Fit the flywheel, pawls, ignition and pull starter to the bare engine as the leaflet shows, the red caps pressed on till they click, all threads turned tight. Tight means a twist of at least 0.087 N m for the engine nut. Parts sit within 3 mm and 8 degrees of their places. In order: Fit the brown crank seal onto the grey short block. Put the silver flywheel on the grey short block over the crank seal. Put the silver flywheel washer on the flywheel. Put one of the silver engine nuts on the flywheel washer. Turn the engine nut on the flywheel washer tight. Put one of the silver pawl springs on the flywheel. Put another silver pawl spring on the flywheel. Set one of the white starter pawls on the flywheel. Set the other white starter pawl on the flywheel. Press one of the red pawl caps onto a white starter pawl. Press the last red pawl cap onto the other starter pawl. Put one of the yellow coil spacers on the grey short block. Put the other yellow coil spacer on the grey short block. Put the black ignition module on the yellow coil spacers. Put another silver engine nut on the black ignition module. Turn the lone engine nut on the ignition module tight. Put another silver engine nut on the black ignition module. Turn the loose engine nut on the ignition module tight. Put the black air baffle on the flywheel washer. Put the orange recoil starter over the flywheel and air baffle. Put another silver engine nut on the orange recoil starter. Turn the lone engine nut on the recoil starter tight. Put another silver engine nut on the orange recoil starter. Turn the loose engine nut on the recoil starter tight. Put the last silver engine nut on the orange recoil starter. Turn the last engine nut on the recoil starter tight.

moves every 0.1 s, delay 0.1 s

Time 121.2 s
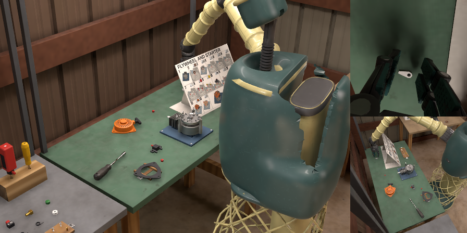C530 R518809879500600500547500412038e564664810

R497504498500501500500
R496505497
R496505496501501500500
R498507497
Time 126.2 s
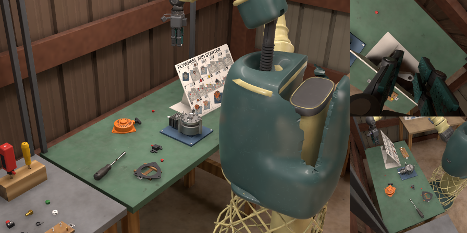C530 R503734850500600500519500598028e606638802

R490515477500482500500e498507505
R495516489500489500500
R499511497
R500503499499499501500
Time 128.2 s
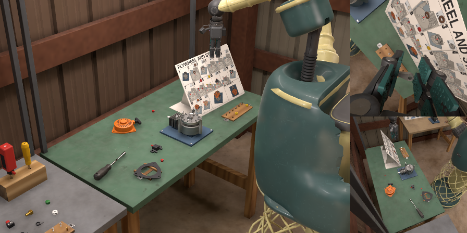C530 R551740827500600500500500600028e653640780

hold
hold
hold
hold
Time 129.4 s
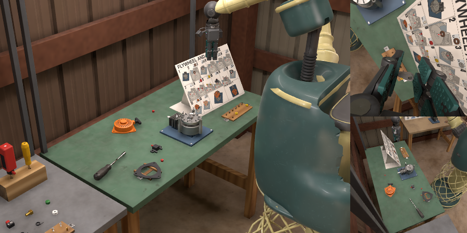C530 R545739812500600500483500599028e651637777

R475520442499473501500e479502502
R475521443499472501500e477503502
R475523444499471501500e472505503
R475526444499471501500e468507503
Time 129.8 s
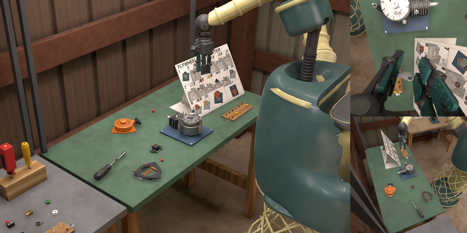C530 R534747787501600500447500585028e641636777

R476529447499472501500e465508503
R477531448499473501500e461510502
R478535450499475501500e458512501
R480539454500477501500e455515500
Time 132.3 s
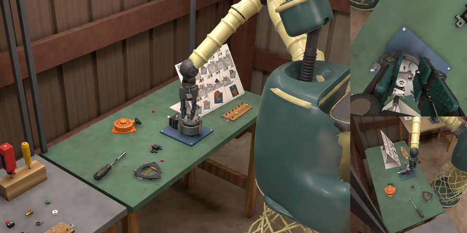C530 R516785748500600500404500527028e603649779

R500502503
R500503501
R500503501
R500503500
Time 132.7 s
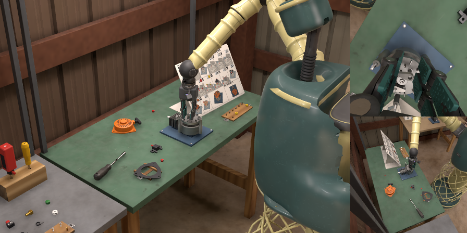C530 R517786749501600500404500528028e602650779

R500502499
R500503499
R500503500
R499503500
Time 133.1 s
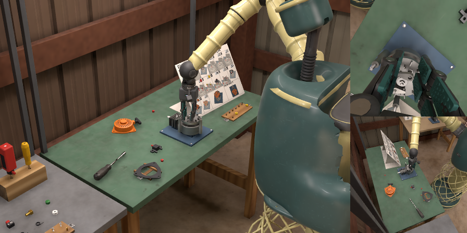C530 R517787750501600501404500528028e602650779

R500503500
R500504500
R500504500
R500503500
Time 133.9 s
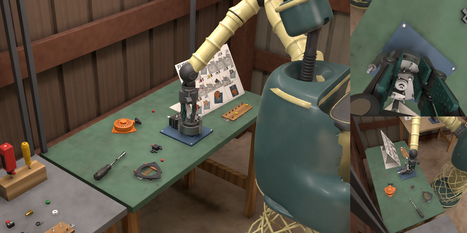C530 R517790750501600501404500528028e600651779

hold
R500500500500500500510
R500500500500500500505
hold
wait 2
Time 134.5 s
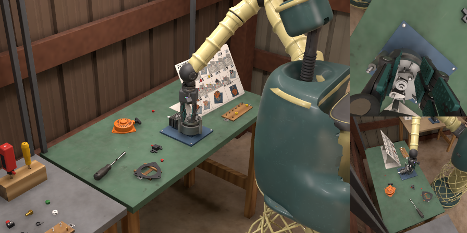C530 R517790750501600500404500528033e600651779

hold
R500494499
R500484499500499500500e510495500
R496475491500496500500e509492498
R489472479500491500500
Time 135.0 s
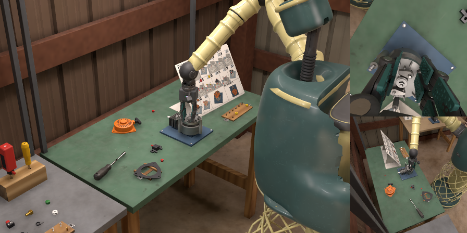C530 R516786749500600500404500526033e603649778

R482480465500486500489
R476494453500481500500e469499485
R474505448500478500500e460507485
R474513449500476500500e456512484
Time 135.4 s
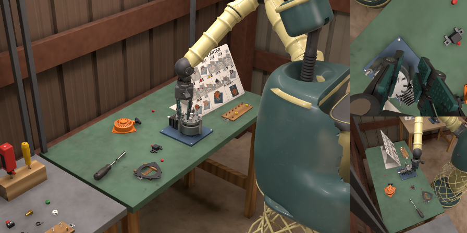C530 R510779735500600501400500507023e596647774

R475519450499475500500e454516483
R476523451499474500500e454520483
R477527453500475501500e455523482
R478533456500478501500e455526480
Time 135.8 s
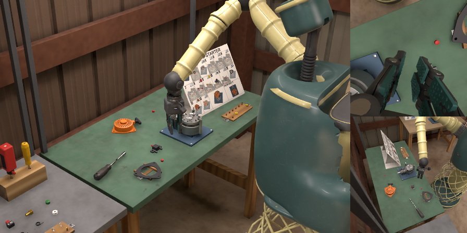C530 R499786713501600501405501469022e575653766

R482535463499482501500e460528482
R487536473499486501500e468527486
R492532485499491501500e477523490
R497525495500496501500e486517495
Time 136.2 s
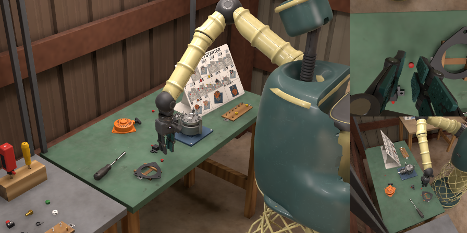C530 R491802696500600501417501444022e558665757

R500516499
hold
R501501500500500500500
hold
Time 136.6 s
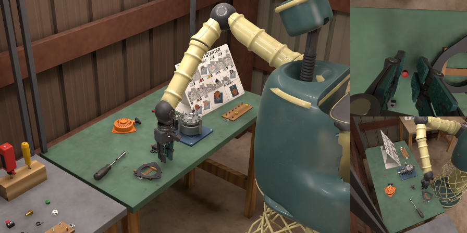C530 R490809695500600501419500441022e554670756

hold
R498502502
R497505503
R497506503499500500500
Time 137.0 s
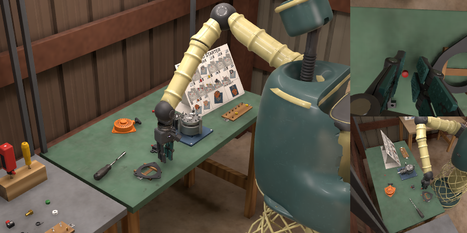C530 R490809695500600501419500441022e554670756

R498507503
R499509502
R500511500
R499508499
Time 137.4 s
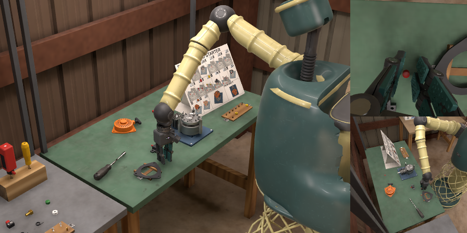C530 R489813697500600500419500441022e553673757

R500504500
hold
hold
R500500499500500500478
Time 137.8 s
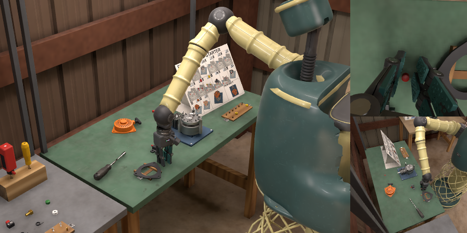C530 R489815697500600500419500441022e552674756

hold
R500500500
hold
hold
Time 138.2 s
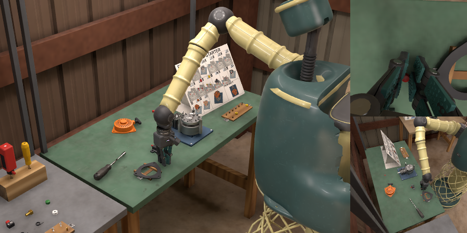C530 R489815696500600500419500441012e552674756

hold
hold
R500499500
R500497500
R500494500
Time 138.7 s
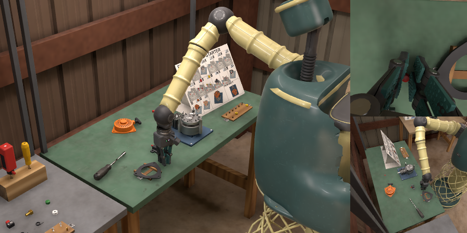C530 R489815697500600500419500441012e552674756

R500492499
R500490499
R500489500e505496503
R500493500
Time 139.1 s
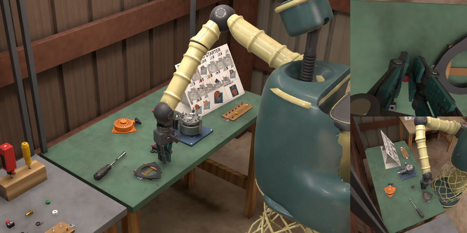C530 R489811696500600500419500441012e553672756

hold
hold
hold
R501488502500502500500
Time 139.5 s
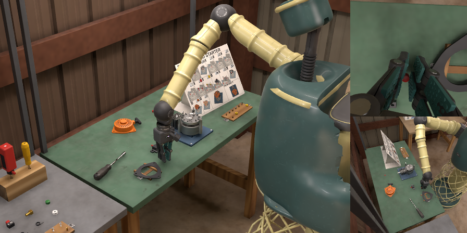C530 R489810696500600500419500441012e554671757

R504475508500505500500
R511464520500509500500e528476514
R518460532500513500500e539473520
R522461541500516499500e546473523
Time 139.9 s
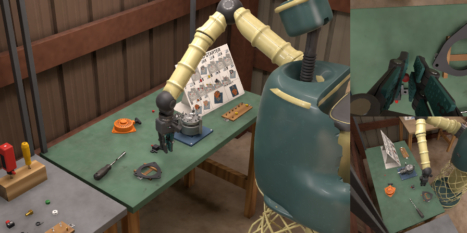C530 R492798703499600500414499449012e561664760

R525465547500519499500e550476524
R526469551500521499500e552478523
R528474552500521499500e552482521
R529479553500519499500e551487520
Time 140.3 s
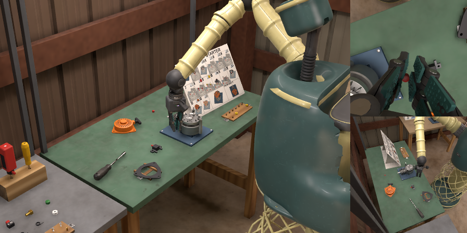C530 R503784724499600500403499476012e583653771

R528485552501517499500e549492519
R524496544501513499500
R518506534501509499500
R510514519
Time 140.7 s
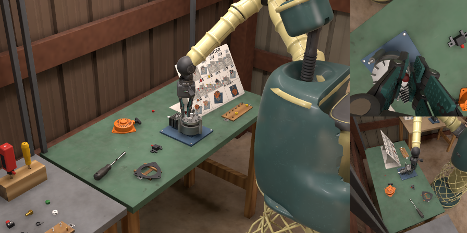C530 R514779745500600500400500499012e603650779

R503517506
R500512501
hold
hold
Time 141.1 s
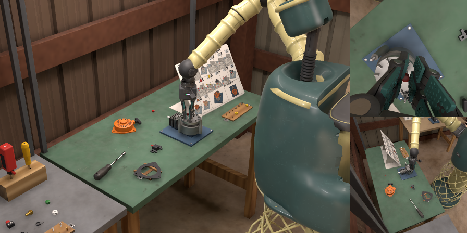C530 R516785748500600500400500501012e604652780

hold
hold
R499501502500501500500
R500502504
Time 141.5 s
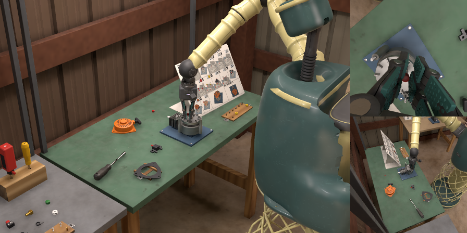C530 R516785748500600500400500501012e604652780

R501503504
R500504502
R500503500500500501500
R500502499
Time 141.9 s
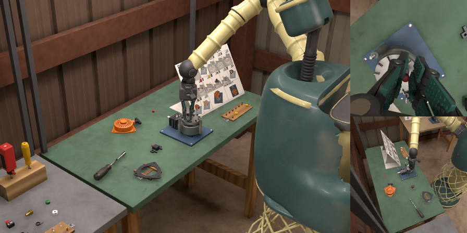C530 R516786749500600500400500502012e604653781

R500502499
R500503500
R499503500
R499503500
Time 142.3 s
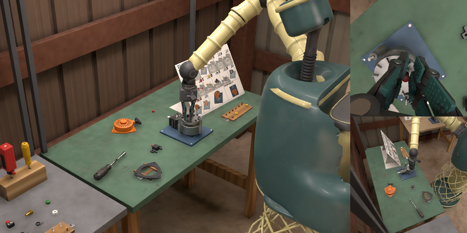C530 R516788749499600500400499502012e603653781

R500503499
R500503500e500505503
R500503500
R500504500
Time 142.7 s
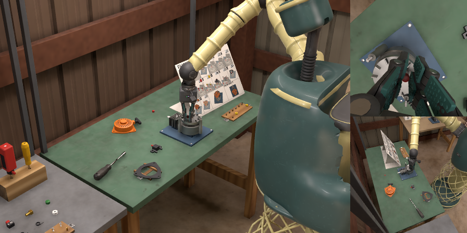C530 R516789749499600500400499502012e603654782

R500505500
hold
hold
R500501500
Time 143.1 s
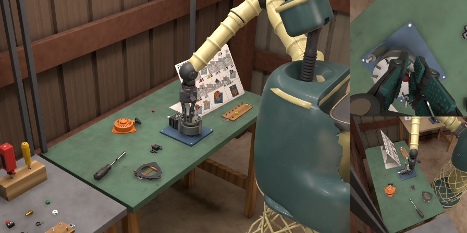C530 R516789749500600501400499502012e603654782

R500498500
hold
hold
R500498500500500500510
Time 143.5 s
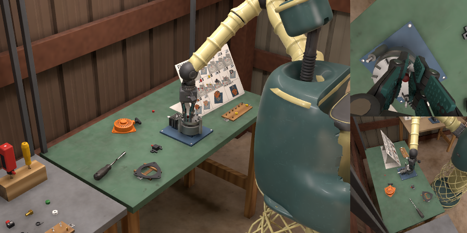C530 R516789749500600500400500502012e603654782

R500498500500500500505
hold
R500500499
hold
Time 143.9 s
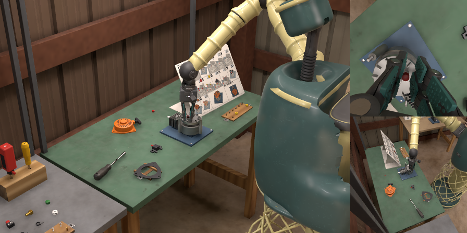C530 R516788749499600500400499502017e603654782

hold
R500498500500501500500
R499488501500503500500
R496479505500507500505
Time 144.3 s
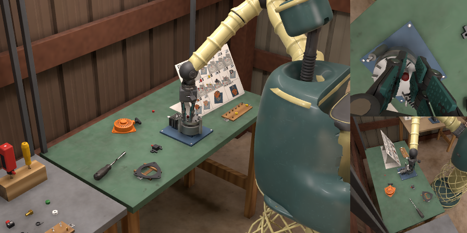C530 R516788749500600500400500503017e603654782

R487476517500517500500
R479479530500528499500e500494496
R475488537500533499500e492499496
R474496538501535500500e486501495
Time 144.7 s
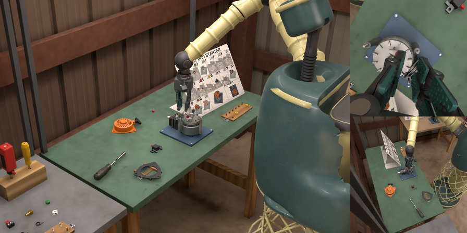C530 R509778759500600500406500534022e605650780

R475501535501536500500e482502494
R477503532501537500500e479503493
R479506531501537500500e479503493
R479507530501537500500e478504492
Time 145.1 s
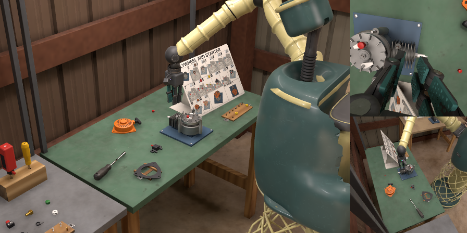C530 R499779774500600500438501579022e598652778

R480508530501536500500e478506492
R480509529501536501500e478507493
R481509529501537501500e477509493
R481510529501537500500e476511493
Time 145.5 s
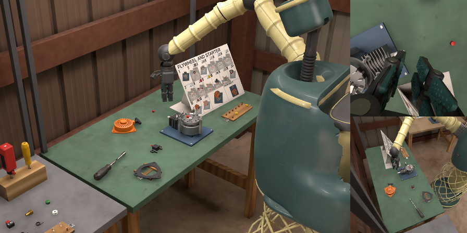C530 R490782787500600500490500599022e588655775

R481512528501536500500e475514493
R481513529501536500500e475516493
R480515529501536500500e474520493
R480517531501536500500e474524494
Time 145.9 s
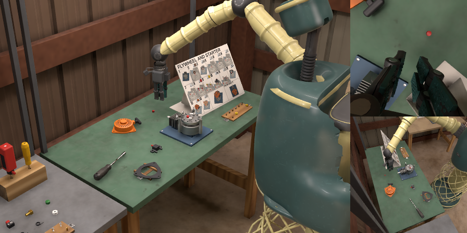C530 R480789802501600499551500586022e574664771

R479520532501536501500e473529495
R478525532501536501500e472536495
R481530529501532500500e474541496
R485533522501525500500e480540498
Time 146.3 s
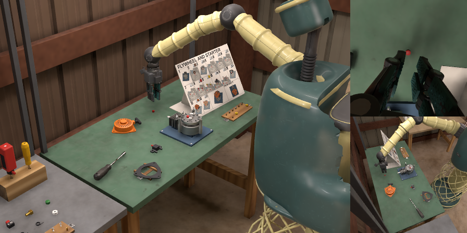C530 R472798814500600499585500553022e565675770

R492529512501515500500
R498522504501506501500
R500511500
hold
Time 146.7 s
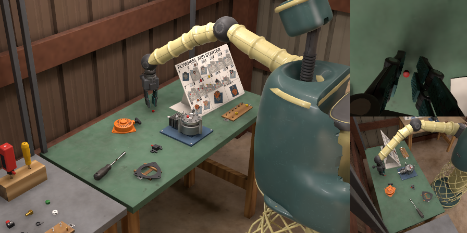C530 R469809819500600499594500535022e559689769

hold
hold
R502503498
R503505497
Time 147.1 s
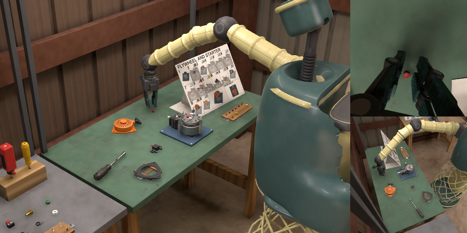C530 R469809819500600500593500536022e559689769

R504506496501499500500
R503506496
R502508497
R501511499
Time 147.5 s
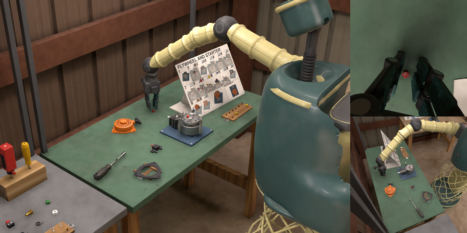C530 R470812817500600501593500537022e559688769

R500509500
R500504500
hold
R500499499500500500478
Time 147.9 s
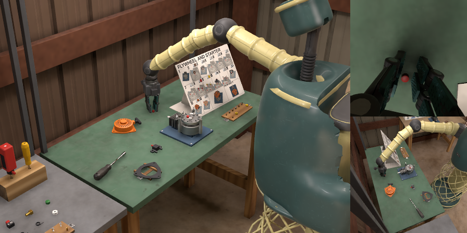C530 R470815817500600500593500537022e558691769

hold
hold
R500500500
hold
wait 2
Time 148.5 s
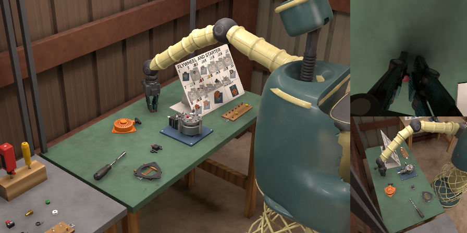C530 R470815817500600500593500537012e558691769

R500499500
R500497500
R500494500
R500491499
R500490499
R500490499
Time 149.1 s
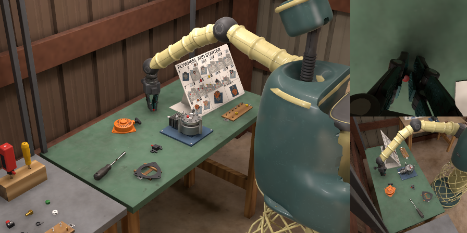C530 R470813817500600500593500537012e559689769

R500493500
hold
hold
hold
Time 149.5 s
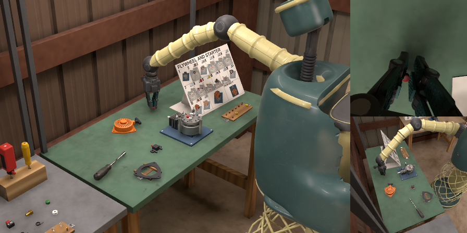C530 R470810817500600500593500537012e559687769

Re504502504
R500500499e510507511
R500500499e513510515
Re513511515
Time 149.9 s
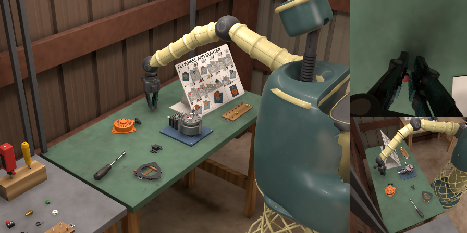C530 R470810817500600501593500537012e561688771

Re515513516
Re515515516
R499499499e513513513
Re508509508
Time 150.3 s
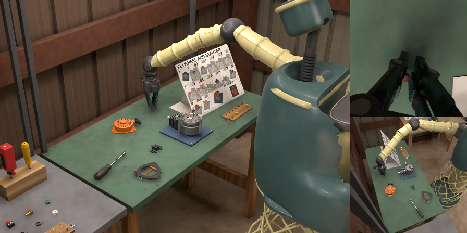C530 R470810817500600500593500536012e567694778

hold
hold
R501489500500502500500
R501476500500505500500
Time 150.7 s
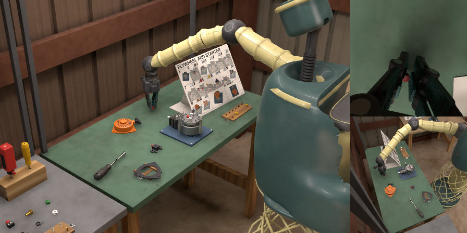C530 R470810817500600500593500536012e569696780

R502461498500509500500
R504451495500512499500e511467498
R507443493500516499500e515460497
R512442489499519500500e518455496
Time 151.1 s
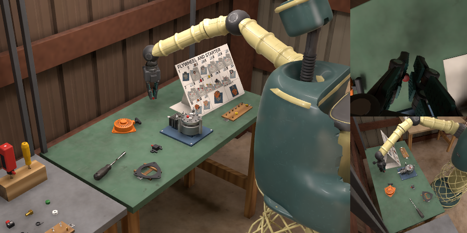C530 R471792816500600501598500521012e573684779

R517444485499522500500e522451493
R523448480500524499500e525450491
R529456474500524499500
R535464468499525499500
